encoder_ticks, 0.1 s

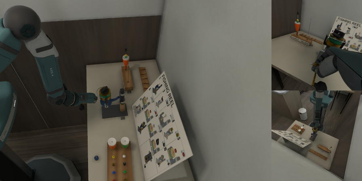R joints -29 49 136 -49 36, 427 238 77, 1 41 -91, 100 1 2, 0, tips 17 43 122, 15 68 125, 7 45 63. Torso joints 737. Base. Camera 556 -442 973, 11 63 -77, 99 -12 4
1721,2605,3597,1489,2460,0,17,43,122,15,68,125,7,45,63,737,0,0,2048

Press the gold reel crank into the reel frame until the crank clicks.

1810,2585,3609,1504,2430,0,21,82,95,29,11,85,7,45,63,737,0,0,2048
